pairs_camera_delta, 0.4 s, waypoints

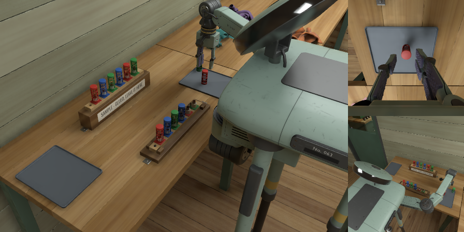R 139 -231 1503, -2 78 63, -84 -35 42, 42. Base. Camera 882, 1 -77 -63

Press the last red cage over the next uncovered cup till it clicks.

position x=+0 y=+5 z=+6 rotation rx=+0.5 ry=+0.1 rz=-0.1 | base forward=+0 left=+0 turn_left=+0.0
